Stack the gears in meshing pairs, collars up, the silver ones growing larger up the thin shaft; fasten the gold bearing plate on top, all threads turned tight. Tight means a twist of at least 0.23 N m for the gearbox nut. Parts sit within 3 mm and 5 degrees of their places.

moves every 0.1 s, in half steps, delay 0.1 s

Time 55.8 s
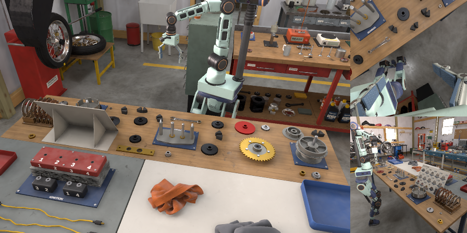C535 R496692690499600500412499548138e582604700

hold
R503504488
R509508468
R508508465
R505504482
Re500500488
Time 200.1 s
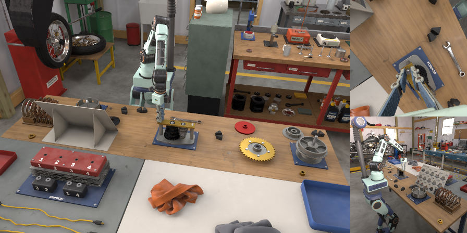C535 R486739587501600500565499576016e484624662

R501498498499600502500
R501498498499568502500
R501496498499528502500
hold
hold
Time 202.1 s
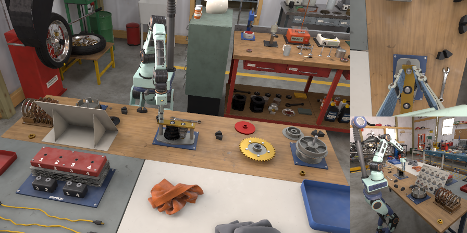C535 R486739587500600500475500597027e477622661

R500500500501390498500
R500500500500390500500
R500500500500388500500
R500502500503390499500
R497502501503390499500
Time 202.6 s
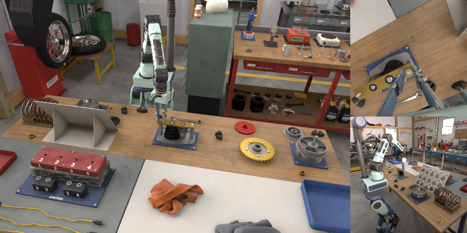C535 R486739587500600499404500527027e469621660

R500500500500390500500
R500500500500388500500
R500500500501390498500
R500502500501390498500
R500500500500390500500
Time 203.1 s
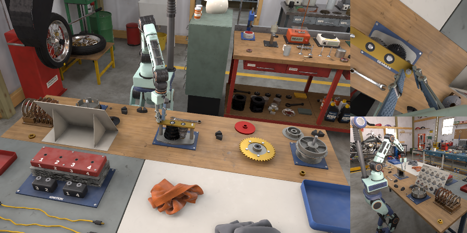C535 R486739587500600500437500423027e460622658

R500500500500390500500
R500500500502388501500
R500500500503388499500
R500500500501390498500
R498500499501390498500
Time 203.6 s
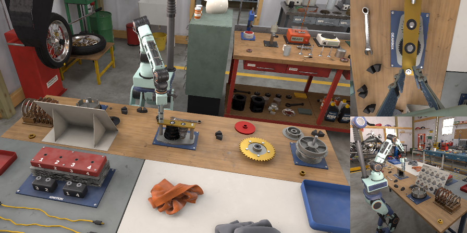C535 R486739587500600500525500403027e454624656

R500502500500390500500
R500502500500390500500
R502500501503390499500
R500500500503390499500
R500500500501392498500
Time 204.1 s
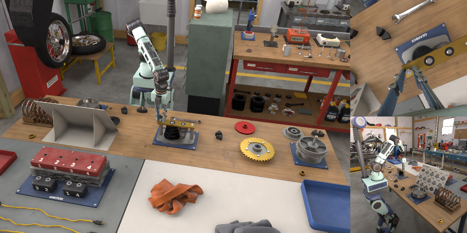C535 R486739587500600500599500484027e443628653

R500500500500428500500
R500500500500470500500
hold
hold
R500500500500502500473
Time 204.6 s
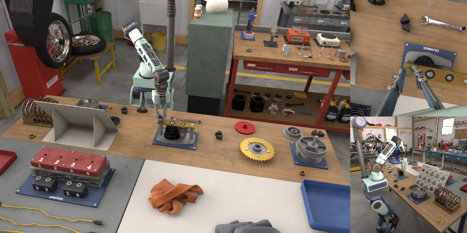C535 R486739587500600500596500527027e441630652

hold
hold
hold
R500500500
hold
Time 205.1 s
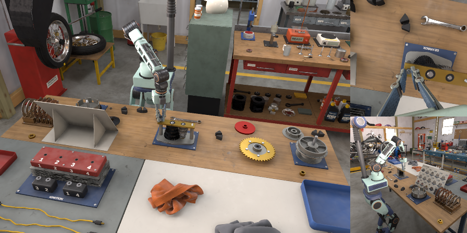C535 R486739587500600500597500526016e441630652

R500500500500502500500
R500500500500536500500
R500500500500580500500
R500500500497602501500
R500500500497606501500
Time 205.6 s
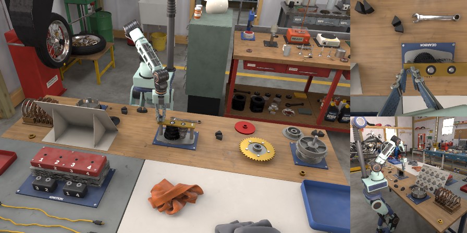C535 R486739587500600501599500487016e445627653

R500500500499608502500
R500500500499608502500
R500500500499608502500
R500500500499608502500
R500500500499608502500
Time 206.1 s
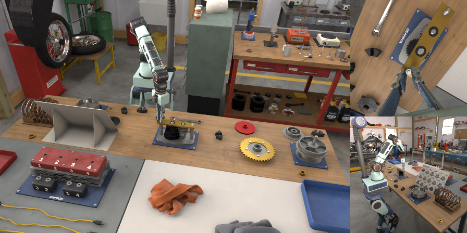C535 R485739587501600500541500409016e453624656

R501500498499608502500
R501498498499608502500
R501498498499608502500
R501498498499608502500
R501498498499608502500
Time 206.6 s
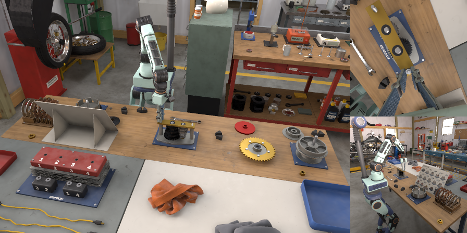C535 R486739587500600500443500418016e461622658

R501498498497606501500
R501498498497608501500
R501498498499608502500
R501498498499606502500
R501498498499608502500
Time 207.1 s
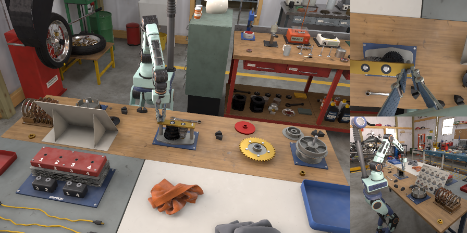C535 R486740587500600501400500504016e468622659

R499498497499608502500
R499498497499608502500
R499498497499608502500
R499498497499608502500
R499498497499608502500
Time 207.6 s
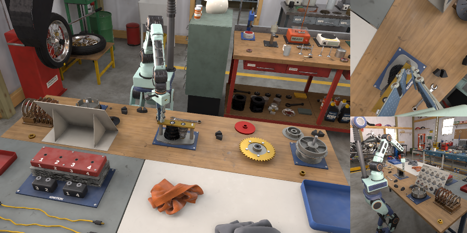C535 R486740587501600501443500582016e474622660

R498498499499608502500
R500498500499608502500
R500498500501608503500
R500498500501606503500
R500496500499594502500
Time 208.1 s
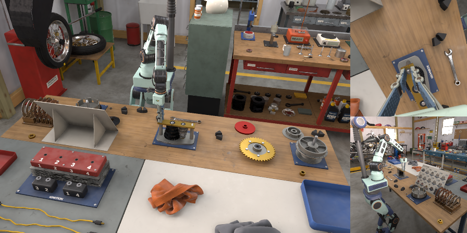C535 R486740587501600501550499587016e483623662

R500496500499578502500
R500496500499570502500
R500496500499568502500
R500496500499546502500
R500496500500520500500
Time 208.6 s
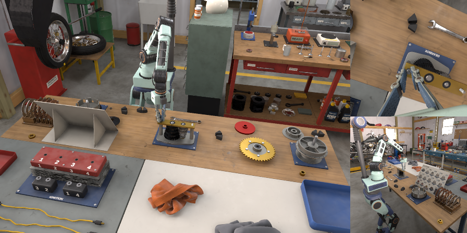C535 R486740587500600500594500535016e488625663

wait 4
R500494500
hold
hold
R500492500500502500513
hold
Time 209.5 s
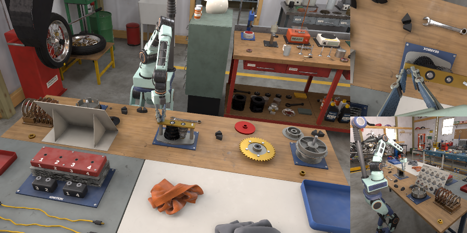C535 R486740587500600500595500532016e488625663

hold
R501500503
hold
hold
hold
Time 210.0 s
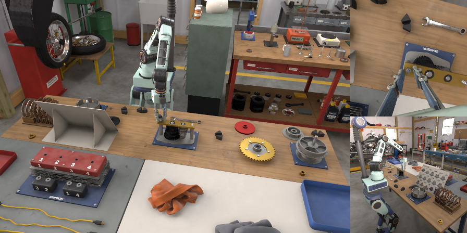C535 R486739587500600500595500531029e488624663

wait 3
R500502500
hold
R500502500
hold
hold
R496478502
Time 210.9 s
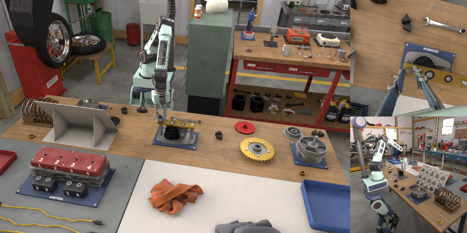C535 R486739587500600500595500531029e488625663

R489458510499500502504
R463458531
R436472554
R420484565
R416494570
